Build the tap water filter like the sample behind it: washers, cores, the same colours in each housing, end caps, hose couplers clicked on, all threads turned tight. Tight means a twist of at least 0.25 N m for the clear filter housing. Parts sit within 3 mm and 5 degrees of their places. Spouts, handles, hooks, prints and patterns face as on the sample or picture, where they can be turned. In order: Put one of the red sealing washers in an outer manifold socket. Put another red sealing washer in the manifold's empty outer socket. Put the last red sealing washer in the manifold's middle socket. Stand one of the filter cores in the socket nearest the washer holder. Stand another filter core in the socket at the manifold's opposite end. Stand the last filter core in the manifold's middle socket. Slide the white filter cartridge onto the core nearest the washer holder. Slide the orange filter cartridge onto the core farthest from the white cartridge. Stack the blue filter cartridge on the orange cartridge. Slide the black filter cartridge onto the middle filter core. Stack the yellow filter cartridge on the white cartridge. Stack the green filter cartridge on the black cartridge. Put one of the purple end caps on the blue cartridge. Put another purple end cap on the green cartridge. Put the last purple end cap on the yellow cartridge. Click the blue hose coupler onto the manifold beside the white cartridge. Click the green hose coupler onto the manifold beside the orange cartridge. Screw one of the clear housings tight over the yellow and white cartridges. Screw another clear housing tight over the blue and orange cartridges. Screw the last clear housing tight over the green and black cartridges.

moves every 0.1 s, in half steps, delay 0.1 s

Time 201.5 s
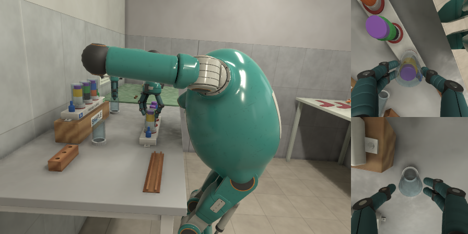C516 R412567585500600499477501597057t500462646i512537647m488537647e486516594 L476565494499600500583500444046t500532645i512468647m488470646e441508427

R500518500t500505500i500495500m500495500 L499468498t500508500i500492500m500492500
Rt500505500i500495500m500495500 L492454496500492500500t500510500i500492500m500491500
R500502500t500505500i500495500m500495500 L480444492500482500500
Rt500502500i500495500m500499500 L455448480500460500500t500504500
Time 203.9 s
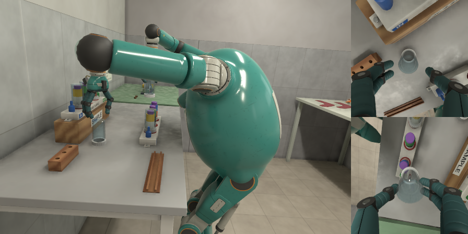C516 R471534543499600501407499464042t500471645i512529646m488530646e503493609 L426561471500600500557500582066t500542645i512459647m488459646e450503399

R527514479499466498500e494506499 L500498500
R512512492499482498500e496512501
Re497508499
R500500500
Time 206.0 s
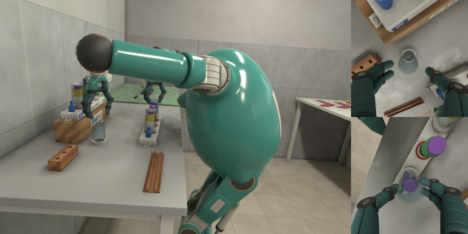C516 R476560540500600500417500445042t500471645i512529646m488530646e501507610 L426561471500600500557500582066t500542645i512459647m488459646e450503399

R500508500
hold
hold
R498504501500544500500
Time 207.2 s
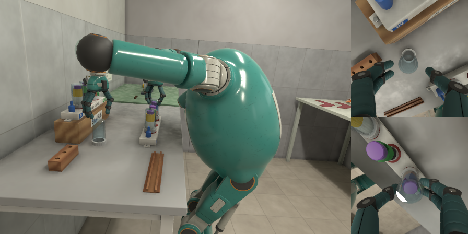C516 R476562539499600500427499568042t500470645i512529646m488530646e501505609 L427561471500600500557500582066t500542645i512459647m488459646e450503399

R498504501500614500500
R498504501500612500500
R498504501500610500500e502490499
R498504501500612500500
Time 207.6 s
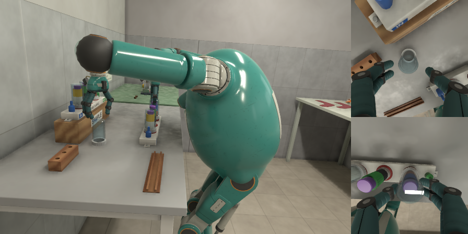C516 R476562539499600500499500600042t500470645i512529646m488530646e501504609 L427561470500600500557500582066t500542645i512459647m488459646e450503399

R498504501500614500500
R498504501500612500500
R497504502500612500500e501488497
R497504502500612500500
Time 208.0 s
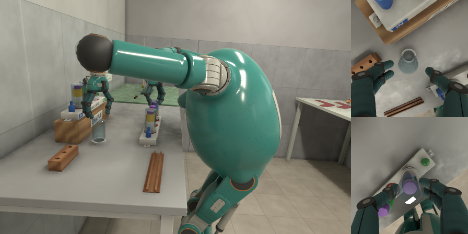C516 R476562539499600500573501569042t500470645i512529646m488530646e501502609 L427561471500600500557500582066t500542645i512459647m488459646e450503399

R498504501500610500500
R499504503500612500500
R499504503500612500500e503490501
R499504503500612500500
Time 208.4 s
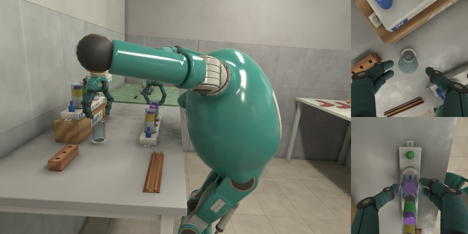C516 R476562539499600500600501505042t500471645i512529646m488530646e501500609 L427561471500600500557500582066t500542645i512459647m488459646e450503399

R499504503500612500500
R499504503500612500500
R499504503500612500500e502490499
R499504503500610500500
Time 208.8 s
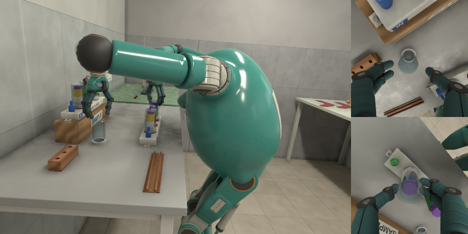C516 R476562539499600500564501423042t500471645i512529646m488530646e502499609 L427561470500600500557500582066t500542645i512459647m488459646e450503399

R499504503500604500500
R498504501500568500500
hold
hold
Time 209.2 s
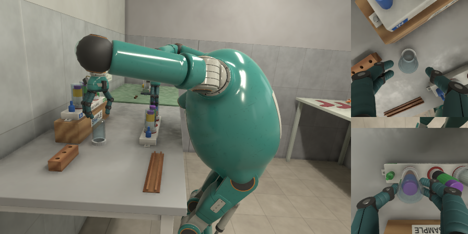C516 R476562539499600500501500400042t500471645i512529646m488530646e502497609 L427561470500600500557500582066t500542645i512459647m488459646e450503399

hold
R500500500
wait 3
R500500500
hold
hold
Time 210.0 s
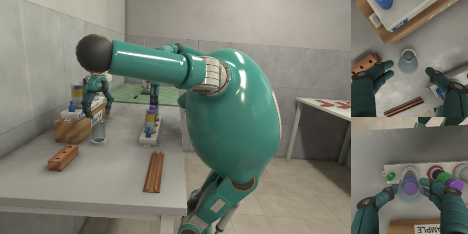C516 R476562539499600500500500400042t500471645i512529646m488530646e502497609 L426561471500600500557500582066t500542645i512459647m488459646e450503399

hold
R498502501500498500500t500513496i500490498m500489498
R497504502499492498500t500504499i500497499m500497499
R497504502499470498500t500499500i500501500m500501500
R497504502500444500500t500498500i500502500m500502500
R497504502501416502500t500497500i500503500m500503500
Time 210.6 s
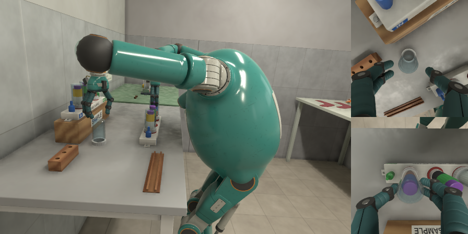C516 R476562540500600500509500400044t500470645i512531646m488531646e502498609 L427561470500600500557500582066t500542645i512459647m488459646e450503399

R498502501500396500500t500496500i500503500m500503500
R500500500500390500500t500497500e498508501
R499500498500390500500
R499500498500388500500t500499500
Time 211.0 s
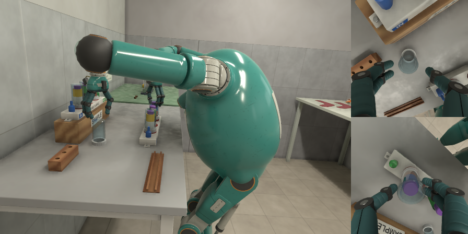C516 R475563540499600500571500430051t500466645i512534646m488535646e502500610 L426561471500600500557500582066t500542645i512459647m488459646e450503399

R501500497500388500500t500499500e498506501
R501500497500388500500
R499500498500388500500
R500500500500388500500e499504498
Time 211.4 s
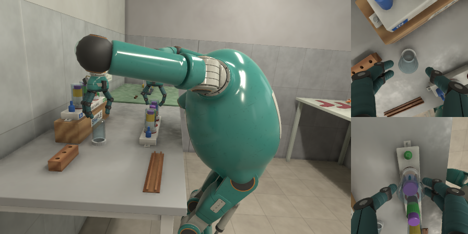C516 R475562539500600500600500506053t500465645i512534646m488535646e501502609 L426561471500600500557500582066t500542645i512459647m488459646e450503399

R502500499498388501500
R502500499498388501500t500499500
R502502499500388500500
R500500500501388502500
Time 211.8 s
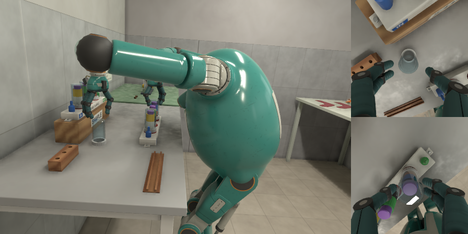C516 R476563539500600500564501577053t500465645i512534646m488535646e501503609 L426561471500600500557500582066t500542645i512459647m488459646e450503399

R500500500500388500500e498506501
R502500499500388500500
R502500499500388500500
R502500499500390500500
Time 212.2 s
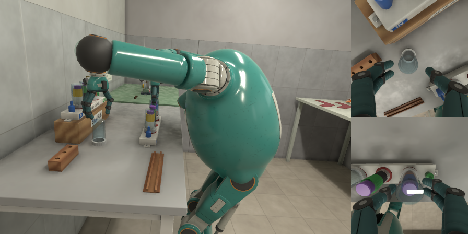C516 R476563539500600500486500599053t500464645i512534646m488535646e500505609 L427561471500600500557500582066t500542645i512459647m488459646e450504399

R501500502500388500500e501504502
R501500502500388500500
R501500502500388500500
R501502502500388500500
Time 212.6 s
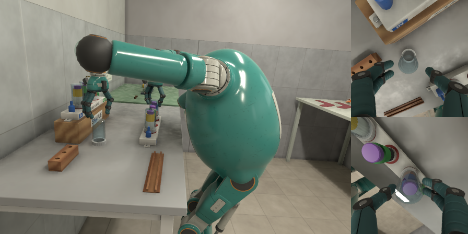C516 R476562539499600500418499557054t500464645i512534646m488535646e500507609 L426561471500600500557500582066t500542645i512459647m488459646e450503399

R501500502500388500500e501504502
R500500500500388500500
R498500501500396500500
R498500501500434500500
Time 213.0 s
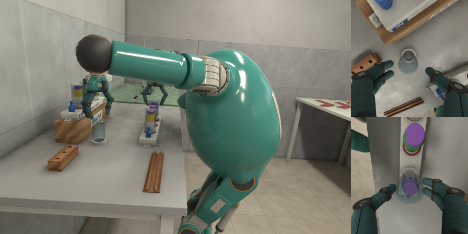C516 R476563539499600500402499478054t500464645i512534646m488535646e500509610 L426561471500600500557500582066t500542645i512459647m488459646e450504399

R500500500500476500500
R500500500500496500500
hold
hold
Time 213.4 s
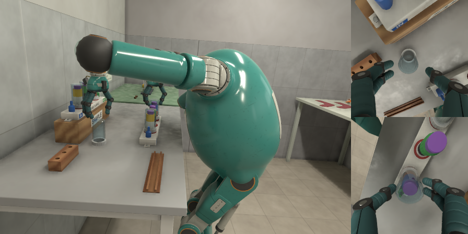C516 R476563540499600500413499450054t500464645i512534646m488535646e500510610 L426561471500600500557500582066t500542645i512459647m488459646e450503399

R500500500500504500500t500504500i500496500m500496500
R500500500500506500500
R500500500500506500500t500505500i500495500m500495500
R500500500500514500500t500504500i500496500m500496500
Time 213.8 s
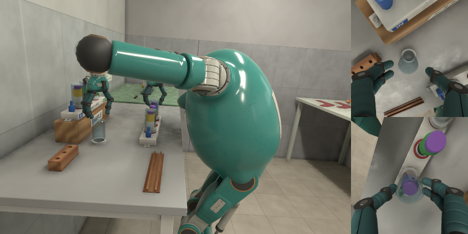C516 R476563540499600500412499452049t500466645i512532646m488533646e500510610 L426561471500600500557500582066t500542645i512459647m488459646e450503399

R500500500500550500500t500501500i500501500m500496500
R502500499500586500500t500499500i500501500m500496500e502488499
R502500499500604500500t500503500i500498500m500499500
R501500497500608500500t500511498i500492499m500494499
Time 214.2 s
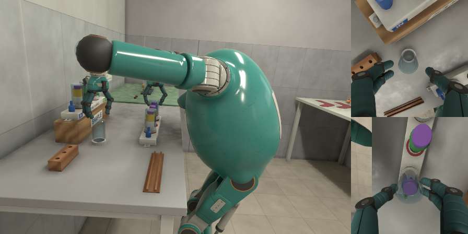C516 R476563540499600500401499485046t500468645i512532646m488529646e500509610 L426561471500600500557500582066t500542645i512459647m488459646e450503399

R499502498499608498500t500518495i500487497m500488497
R499502498500606500500t500519494i500486496m500485496e500490500
R497502499500608500500t500519494i500486496m500485496
R497500499500608500500i500486497
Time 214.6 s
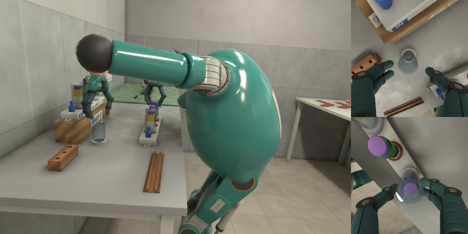C516 R476563539500600500420500560042t500469645i512529646m488529646e500507610 L427561471500600500557500582066t500542645i512459647m488459646e450503399

R497500499500608500500
R497500499500608500500e501486497
R496500501500608500500
R496500501500608500500
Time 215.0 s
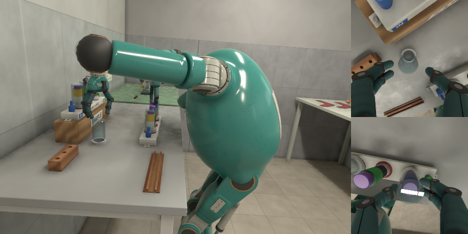C516 R476563539500600500487500599042t500470645i512529646m488529646e500505609 L427561471500600500557500582066t500542645i512459647m488459646e450503399

R496500501500608500500
R496500501501608502500
R497500502501608502500e502488499
R497500502500608500500
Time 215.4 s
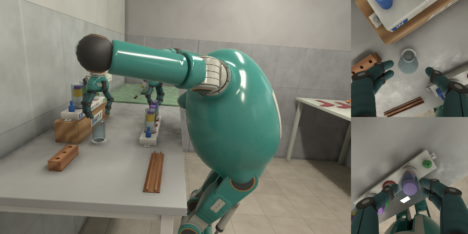C516 R476563539500600500562500579042t500470645i512529646m488529646e500504609 L427561471500600500557500582066t500542645i512459647m488459646e450503399

R495500503500608500500
R496500505500608500500
R498500504500608500500e503488501
R498500504500608500500
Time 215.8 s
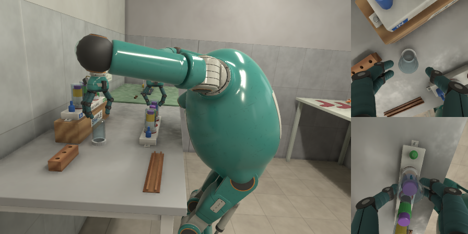C516 R476563539500600500599501511042t500470645i512530646m488529646e501503609 L427561470500600500557500582066t500542645i512459647m488459646e450503399

R498500504500610500500
R499500506500610500500
R501500504502608499500e503490501
R499500503502608499500
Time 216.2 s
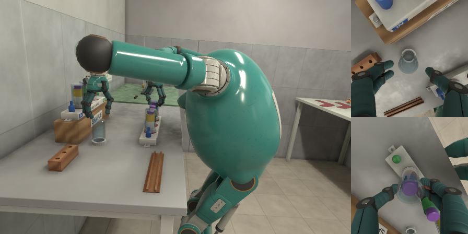C516 R475563539499600499583500444042t500470645i512530646m488529646e501501610 L427561470500600500557500582066t500542645i512459647m488459646e450503399

R499500503502608499500
R501500504500600500500e504488499
R501500502501564502500
hold
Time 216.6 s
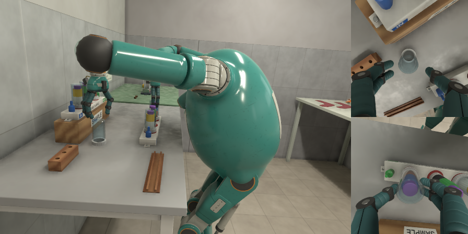C516 R476563540500600500510500400042t500470645i512530646m488529646e502499609 L427561471500600500557500582066t500542645i512459647m488459646e450503399

R499500503
hold
Rt500513497i500488498m500488498
R499500503500498500500t500505499i500496499m500496499
R499500503500490500500t500499500i500501500m500501500
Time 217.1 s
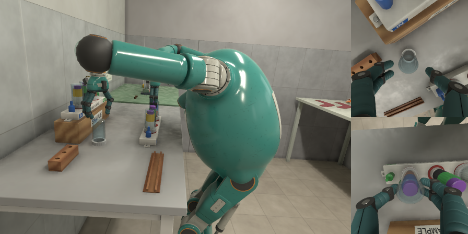C516 R476563540499600500499500400042t500470645i512530646m488529646e502498609 L427561470500600500557500582066t500542645i512459647m488459646e450503399

R499500503500468500500t500498500i500502500m500502500
R500500500502444499500t500497500i500502500m500503500
R500502500502418499500t500496500i500502500
R500502500500398500500t500497500m500502500
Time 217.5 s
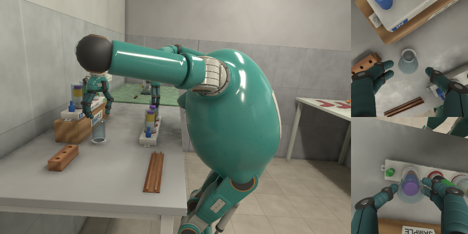C516 R476563540500600500529500404048t500468645i512534647m488533646e502499609 L426561471500600500557500582066t500542645i512459647m488459646e450503399

R500500500500390500500e499502498
R499498498500388500500
R498500497500388500500
R499502498500388500500
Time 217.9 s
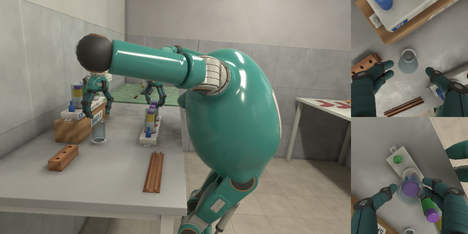C516 R475563540500600500589501455052t500465645i512535647m488534646e501500609 L426561471500600500557500582066t500542645i512459647m488459646e450503399

R499500498498388501500t500499500
R500498500498388501500
R502500499500388500500m500501500e498506501
R501500497500388500500t500499501
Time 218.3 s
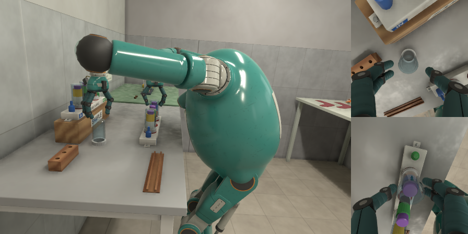C516 R475563540499600500593501536052t500465645i512535647m488534646e501503610 L426561471500600500557500582066t500542645i512459647m488459646e450503399

R501500497500388500500
R500500500500388500500e500504500
R503500501500390500500
R502500499500390500500
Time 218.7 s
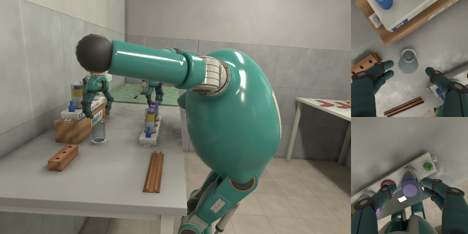C516 R475563539500600500546500589054t500464646i512535647m488535646e500504609 L426561471500600500557500582066t500542645i512459647m488459646e450503399

R502502499500388500500
R500500500498388501500e501504502
R501500502500388500500
R501500502500388500500
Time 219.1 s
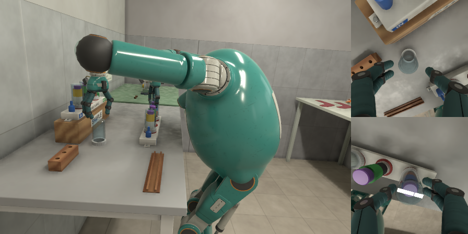C516 R476563539499600500466500594054t500464646i512535647m488535646e500506609 L426561471500600500557500582066t500542645i512459647m488459646e450503399

R502500499500388500500
R501500502500388500500e501504502
R501500502500388500500
R501500502500388500500
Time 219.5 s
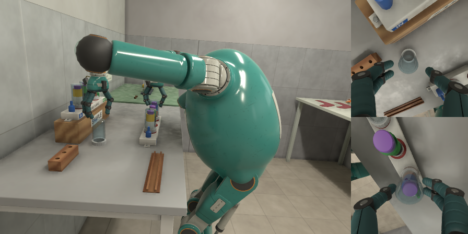C516 R476563539499600500404499529054t500464646i512535647m488535646e500508610 L426561471500600500557500582066t500542645i512459647m488459646e450503399

R500500500500390500500
R498500501500396500500
R498500501500434500500e501500502
hold
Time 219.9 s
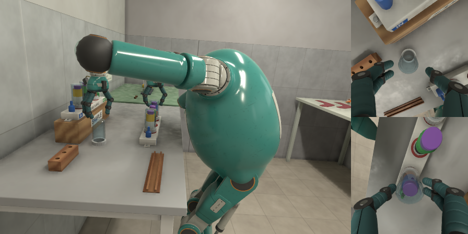C516 R476563540499600500411500455054t500464646i512535647m488535646e500510610 L426561471500600500557500582066t500542645i512459647m488459646e450503399

R500500500500496500500
hold
R500500500
Rt500505500i500496500m500496500
R500500500500504500500i500495500m500495500
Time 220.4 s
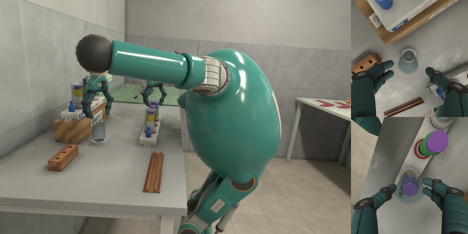C516 R476563540500600500413500451054t500464646i512535647m488535646e500509610 L426561471500600500557500582066t500542645i512459647m488459646e450503399

R500500500500506500500t500506500i500495500m500495500
R500500500500506500500t500501500i500495500m500495500
R500500500500514500500i500499500m500495500
R500500500500548500500t500508498i500495499m500496499
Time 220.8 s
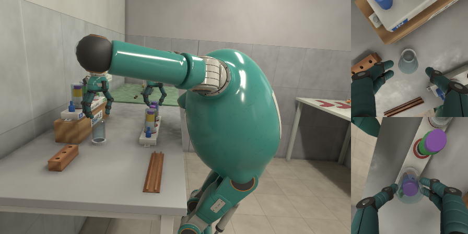C516 R476563540500600500412500453046t500468646i512531647m488531647e500509610 L427561471500600500557500582066t500542645i512459647m488459646e450503399

R502500499500586500500t500516496i500490498m500491498
R502500499500604500500t500521493i500486496m500487496e501488497
R499500498500608500500t500520494m500486496
R499500498500608500500i500485496m500485496
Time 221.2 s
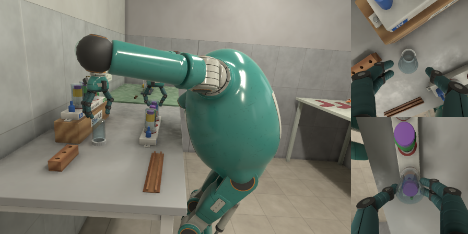C516 R476563539500600500401500514042t500470645i512529646m488530646e500508610 L426561471500600500557500582066t500542645i512459647m488459646e450503399

R499500498500610500500
R497500499500608500500
R497500499500608500500e500488500
R497500499500608500500
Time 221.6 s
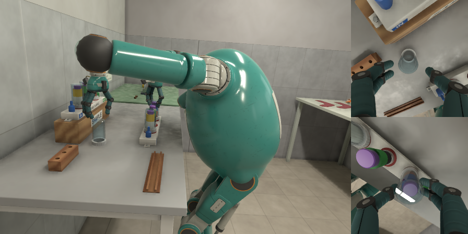C516 R476564539500600500441500581042t500470645i512529646m488529646e500508610 L427561471500600500557500582066t500542645i512459647m488459646e450503399

R497498499500608500500
R496498501500608500500
R496500501500608500500e502488499
R496500501500608500500
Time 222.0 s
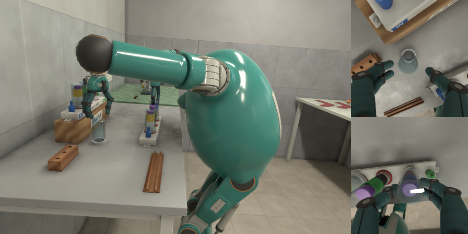C516 R476564539500600500517500598042t500470645i512529646m488529646e500506609 L427561471500600500557500582066t500542645i512459647m488459646e450504399

R496500501500608500500
R497500502500608500500
R497500502500608500500e502488499
R497500502502608499500
